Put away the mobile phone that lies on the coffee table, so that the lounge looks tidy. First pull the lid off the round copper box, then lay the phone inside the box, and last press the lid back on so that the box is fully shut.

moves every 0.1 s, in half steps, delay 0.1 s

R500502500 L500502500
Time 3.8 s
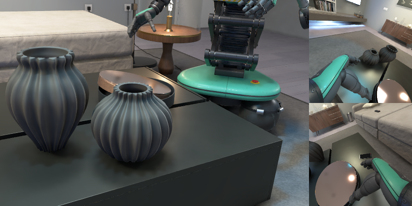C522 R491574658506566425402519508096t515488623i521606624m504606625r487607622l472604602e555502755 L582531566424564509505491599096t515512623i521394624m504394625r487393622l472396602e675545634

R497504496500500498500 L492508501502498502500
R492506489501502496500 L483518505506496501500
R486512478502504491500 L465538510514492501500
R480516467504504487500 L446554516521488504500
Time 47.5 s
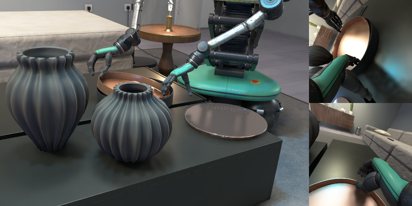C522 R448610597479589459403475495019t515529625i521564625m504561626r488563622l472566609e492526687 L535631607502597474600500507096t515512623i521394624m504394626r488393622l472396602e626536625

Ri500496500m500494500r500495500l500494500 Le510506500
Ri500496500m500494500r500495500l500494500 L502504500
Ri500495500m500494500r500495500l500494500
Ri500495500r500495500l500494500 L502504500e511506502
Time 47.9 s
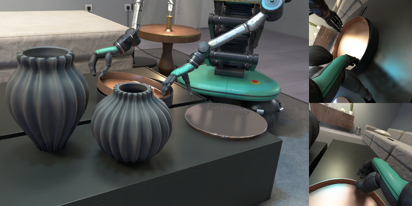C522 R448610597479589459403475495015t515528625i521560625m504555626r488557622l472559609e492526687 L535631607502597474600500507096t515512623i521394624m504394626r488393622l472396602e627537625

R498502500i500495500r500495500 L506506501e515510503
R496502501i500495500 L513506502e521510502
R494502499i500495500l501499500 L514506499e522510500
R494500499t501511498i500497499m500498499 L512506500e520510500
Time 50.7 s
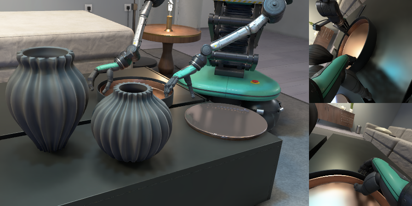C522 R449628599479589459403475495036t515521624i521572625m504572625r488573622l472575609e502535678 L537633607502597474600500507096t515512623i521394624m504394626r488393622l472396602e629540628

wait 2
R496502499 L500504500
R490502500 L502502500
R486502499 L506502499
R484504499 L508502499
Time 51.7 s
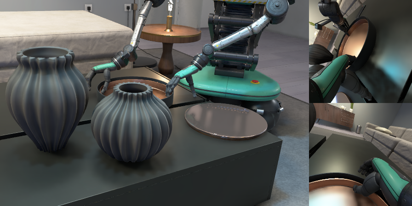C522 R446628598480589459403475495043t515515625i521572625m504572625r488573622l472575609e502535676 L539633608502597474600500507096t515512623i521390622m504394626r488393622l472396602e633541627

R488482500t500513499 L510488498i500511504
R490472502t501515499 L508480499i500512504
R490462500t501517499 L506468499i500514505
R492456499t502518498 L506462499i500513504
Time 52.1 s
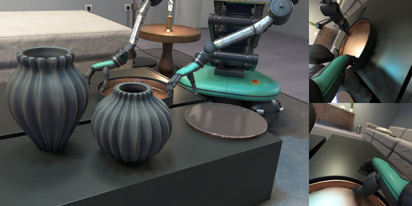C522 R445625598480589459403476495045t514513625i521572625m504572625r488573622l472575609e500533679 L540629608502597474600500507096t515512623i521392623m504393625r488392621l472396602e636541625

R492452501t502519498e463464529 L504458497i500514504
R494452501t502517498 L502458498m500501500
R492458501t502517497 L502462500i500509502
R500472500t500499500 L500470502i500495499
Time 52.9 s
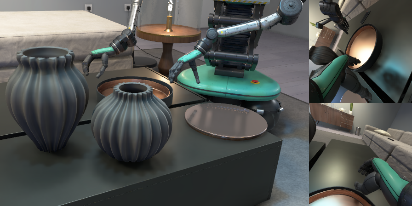C522 R444611598479589459403475495033t515524624i521572625m504572625r488573622l472575609e492525686 L541616608502597474600500507096t515512623i521398626m504394625r488393622l472396602e643539620

hold
hold
hold
L498502500
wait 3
R506514501 L490512500
R511526502 L478524500
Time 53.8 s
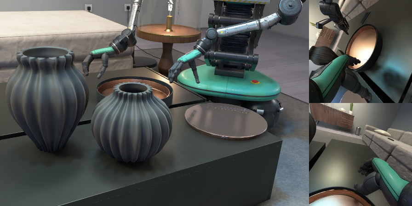C522 R444611598479589459403475495036t515522624i521572625m504572625r488573622l472575609e492525686 L541616608502597474600500507096t515512623i521398625m504394625r488393622l472396602e643539620

R515540503 L472538501
R513548502 L473546499
R508554501 L484552499500500500500
R502554500 L494554501
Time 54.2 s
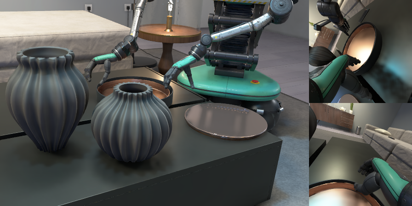C522 R446619599479589459403475495036t515522624i521572625m504572625r488573622l472575609e496530684 L535624607502597474600500507096t515512623i521398625m504394625r488393622l472396602e635539624

R500548502 L500548502
R498538502 L502538500
R492524499 L508526501i500497499
R486514499 L513516502i501497499
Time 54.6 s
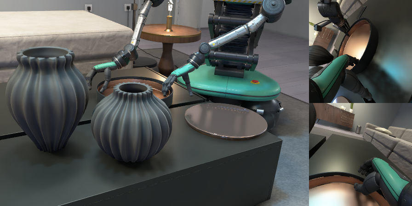C522 R446628599479589459403475495036t515522624i521572625m504572625r488573622l472575609e502535678 L535632607502597474600500507096t515512623i521396625m504394625r488393622l472396602e628539628

R479504498 L516508499
R480504500 L518506499
R478504500 L516508499
R480504500t500508499 L516508499i501506502
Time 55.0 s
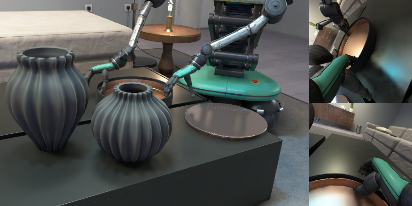C522 R444629599480589459403476495043t515514625i521572625m504572625r488573622l472575609e503535675 L537632608501597475600500507096t515512623i521388622m504394625r488393622l472396602e630540628

Rt500512499 L514508499i501508504
R488502500t500516498 Li501511504
Rt500519498 Li501512505
R488502502t500521498 Li501514505
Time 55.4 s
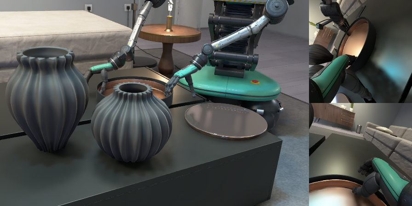C522 R443629598481589459403476494047t515511625i521572625m504572625r488573622l472575609e503535674 L538632608502597475600500508096t515512623i521387621m504394625r488393622l472396602e632541628

Rt501522498 Li501515506
Rt501524497 Li500517506
Rt501525497 Li500517506
Rt501527496 Li500519506
Rt501528495 Li501519506
Rt501529495 Li501520506
Rt502530494 L514510497502502500500i501520506e513496483
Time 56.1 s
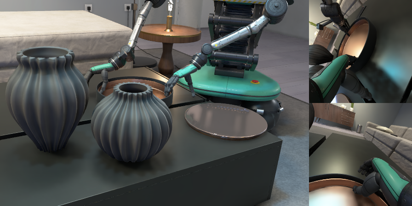C522 R443629598481589459403477494044t515514625i521572625m504572625r488573622l472575609e503535674 L538632608502597475600500508096t515512623i521390623m504394625r488393622l472396602e631541628

Rt502531494 L516508497506502499500
R480500502t502532493 L520506496512502500500i501521506
Rt502533493 L524506496518500501500i500521506
R478496502t502534492 L525504493520500500500i500522506e527494469
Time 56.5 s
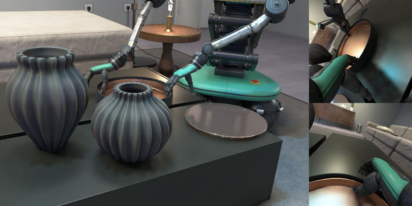C522 R444629598481589459403477494042t515515625i521572625m504572625r488573622l472575609e503535674 L538631608500598483600501508096t515512623i521391623m504394625r488393622l472396602e632539624

R476494504 L526502495518502499500e528496475
R476488504 L524500496512502498500i500523506e529498478
R476480502t502534492 L522500496i500523506e525500483
R476476502 L520496496i500524506
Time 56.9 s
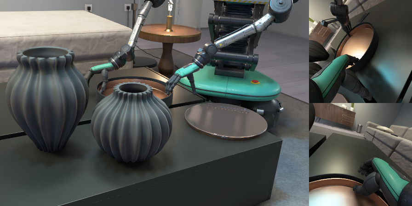C522 R444628598482589459403477494042t514515625i521572625m504572625r488573622l472575609e503535675 L539629608500600491600501508096t515512623i521391623m504393625r488392621l472396602e634538622

R476476504t503535491 L518496497i500524506r500502500
R476482504 L518500497i500524506
R478488504t503534490 Li500525506m500504501r500502501
Rt503534490 Lm500505501
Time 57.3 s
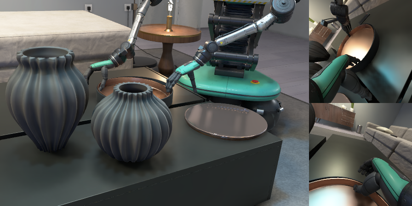C522 R443625598481589459403477494040t514518625i521572625m504572625r488573622l472575609e500534678 L539626608499600491600502507096t515512623i521394624m504391625r488393621l472396602e636538620

Lr499500500
R480492502 Li500520504m500504500r500499500
R480494502t504530491 Lt500491501i500507502m500506500r500504500l500503502
R480498502 L516516499t500488501i500501500m500501500r500510500l500507504
R482502501t505529491 L514516499t500487501i500499500r500511500l500509505
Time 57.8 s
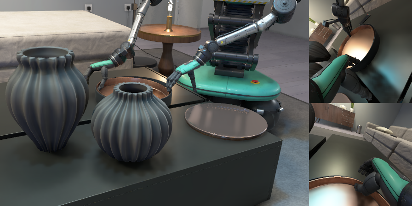C522 R443625598481589459403476494036t513521624i521572625m504572625r488573622l472575609e500534678 L539626608498600491600502507096t515510624i521397625m504393625r488394622l472396603e637538620

R484508503 L510516498t500487500m500502501r500499500l501510504
R487512505 L506514497t500493501i500506502m500505501r500503501l500498499
R491512504t502525492e497496494 L499512496t501480500i500516504m500511502r500506502
R496508503t501521493e494494499 L495512497t502466496i499526506m501517502r500508502l500495498
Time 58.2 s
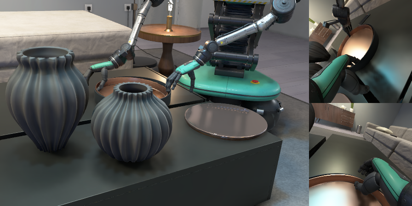C522 R443627598481589459403476494030t517527623i521572625m504572625r488573622l472575609e502535676 L539626608499600491600502507088t515494625i521392623m504390624r488394621l472406607e636538620

R501506504t501517495 L491512498t503461492i499528505m501517502r500508502
R501504504t500514496 L491512498t502476493i500523503
Rt499510497 L489514498t498528503i501510498m500518499r500513499l500510504
R494502501t499506498 L488516500i502507496m500517498
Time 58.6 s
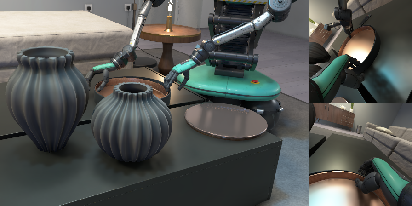C522 R445628599480589459403476495022t518535622i521572625m504572625r488573622l472575609e502535675 L535625608498600491600502507034t518455619i520408628m504404626r488403623l472401605e632537621

R494500501t499503499 L488514500i502504495m500515497r500508499
Rt499501500 L486512503i502504496m500513498l500503501
Rt499498500 L484510503501500496500i501503498m500512499l500502500
Rt499497501 L482508503i500502500
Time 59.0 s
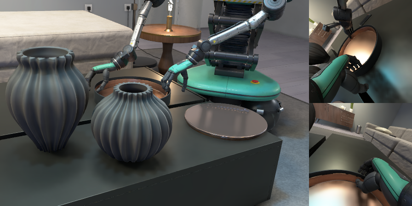C522 R445628599479589459403475495024t516534622i521572625m504572625r488573622l472575609e502535676 L531626608499600491600501507059t515490625i522416623m504415624r488415622l472411609e627536623

Rt499496501 L480506504i499499503l500501500
Rt499495501 L480508504i499498503m501502501
Rt499494501 L484512503m501498502
R502502500t500493501 L490514502m501495502
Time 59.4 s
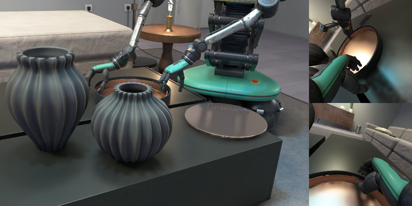C522 R445628599479589459403475495028t515529623i521572625m504572625r488573622l472575609e502535676 L528627608500600491600500507055t515490625i521416625m504424624r488415622l472413609e620534626

L496518501m500493501
L498522500
L500520500
Rt500499500 L500516498
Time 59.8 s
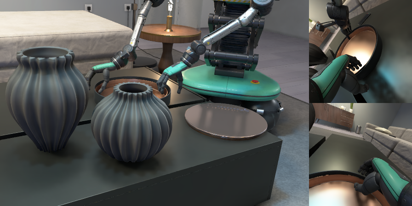C522 R445628599479589459403475495035t515522624i521572625m504572625r488573622l472575609e502535676 L527629608501600491600500507059t515491625i521416625m504417626r488415622l472413609e616533629

Lm500499500
hold
hold
hold
R496504499 L500506498
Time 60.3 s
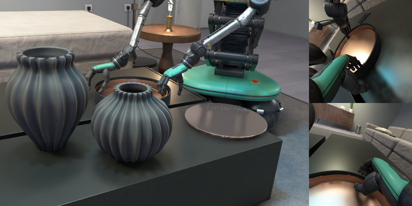C522 R445628599479589459403475495036t515522624i521572625m504572625r488573622l472575609e502535676 L527631608501600491600500507060t515491625i521416625m504416626r488415622l472413609e615532631

R492504499 L504506499
R487504498 L510506498
R486502499 L514506497
R483502497 L514506499
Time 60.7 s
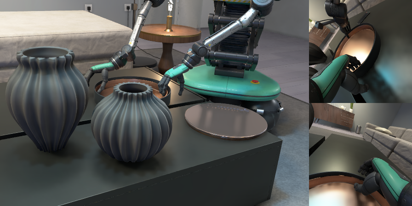C522 R443628599479589459403475495036t515522624i521572625m504572625r488573622l472575609e502535675 L529631608501600491600500507060t515491625i521416625m504416626r488415622l472413609e617533629

R484504499 L514504499
R486504499 L514504499
R488504500t500504500 L512506498
L510508498i500504500m500503499r500503499l501502500
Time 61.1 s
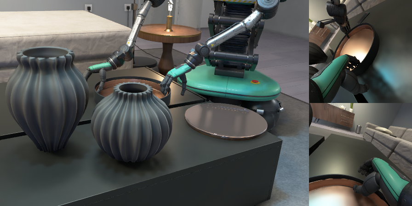C522 R441628598480589459403476495043t515514625i521572625m504572625r488573622l472575609e502534673 L531631609500600491600501507063t515491625i521412625m504412626r488412622l472412609e622535627

R492504501t500510499 Li500505501m500504499r500504499
Rt500512499 Li500506501m500505499r500505499
Rt500513499 Li500507500m500506499
Rt500515498 Li500508500r500506500l500502501
R490502500t499516498 L508508497i500508500m500507499
R486502501t499517498 L509508496i500509500r500506500
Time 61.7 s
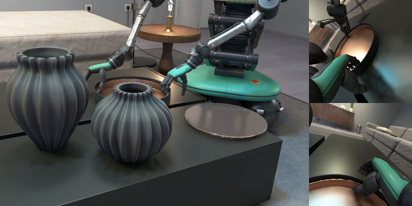C522 R441628598480589459403476494043t515515625i521572625m504572625r488573622l472575609e502535673 L531631609500600491600501507063t515491625i521413625m504413625r487413621l473412609e623536627

R484500501t499518498 L511508496m499507499r500507500l500502500
R484496503t500519497 L513506495i500510500m499508499
R484492503t500521497 L513502495
R482488503t500523496 L513498495i500511500m500509499r500508500l499502501e523500480
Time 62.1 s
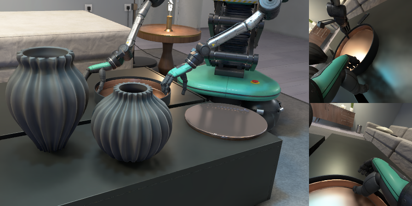C522 R441628598481589459403477494044t515513625i521572625m504572625r488573622l472575609e502534673 L532630609500600491600501507063t515491625i521413626m503413625r487413622l473413609e624536626

R482484503t501526496 L511496496i500511499
R482482503t501528495 L511496496i500512499m500509499
R482486503t502529495 L511498496m501509499r501508499
R480488504t502531494 L513502495m501510499r501508499
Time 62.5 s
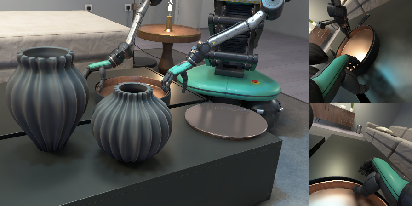C522 R441626598481589459403477494045t514512625i521572625m504572625r488573622l472575609e501533675 L532627609500600492600501507062t515491625i521414625m504414625r487414622l472414610e626536624

Rt503532493 L513506495i500512500
Rt503534493 Lr500508499l501501500
Rt503535492 Li500513499m500510498
Rt503536492 Lr500509499
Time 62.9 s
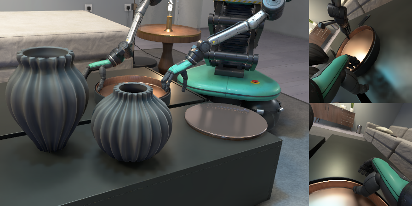C522 R441625598481589459403477494043t514514625i521572625m504572625r488573622l472575609e500533676 L531627609499600492600501506062t515491625i521414625m504414626r487414622l473414610e627536623

Rt503536491 Li500514499
R478492504 L515510495m500510498l500500499
R478488504 L515508495i500514499r501509499
R476484504t503536490 L513506495m500511498
R474480505 L513504495i500515499l500501500
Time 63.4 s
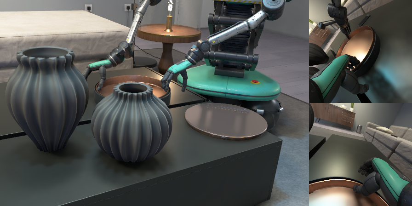C522 R442625598481589459403477494041t514516625i521572625m504572625r488573622l472575609e500533677 L531626609499600492600501506061t515491625i521414625m504415625r488415622l473414609e627536623

R474478505 L513502495r500509499l500502501
R476478504 L515502495l500500501
R476476504t503535489 L515500495i499516499
R476474504 L515496495m499511498
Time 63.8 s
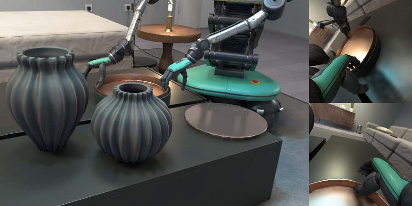C522 R441622598481589459403477494040t514517625i521572625m504572625r488573622l472575609e498531679 L531625609499600492600501506061t515491625i521414625m504415625r488415621l473414609e627535622

R474470505 L515490495l499500500
R474468505 L517488495i500517499
R476468504t503533490 L519488494m500512498r501510499
R476468504 L517488495
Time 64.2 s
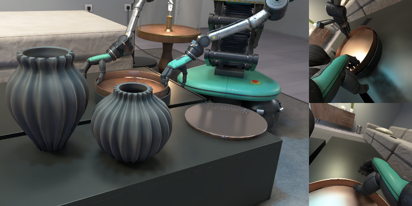C522 R441618598481589459403477494039t515518624i521572625m504572625r488573622l472575609e495529682 L531621609499600492600502506061t515491625i521414625m503415625r487415621l472413609e629535621

R474468503t503533491 L517488495
R474470503t503532491 L517490495i500517499m501512498
R476474504t502532491 L518494497
R474478505e483478505 L518498497i500518499
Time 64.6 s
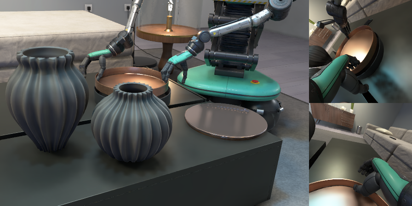C522 R441613598482589459403477494040t515517624i521572625m504572625r488573622l472575609e493527684 L531616609499600492600502506061t515491625i521415625m504415625r488415621l472413609e632535619

Rt502532492 Li500518498
Ll501500500
R476492504t502532492
Lr500509499
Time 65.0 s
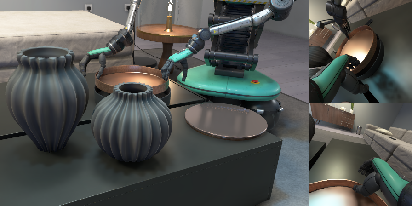C522 R441612598481589459403477494041t514516625i521572625m504572625r488573622l472575609e491525684 L531615609499600492600502506060t515491625i521415626m504416625r488416621l472413609e633535618

Rt502533492
R478492504
R483490507 L522510500l499500500
R488490510 L529508505r500508500
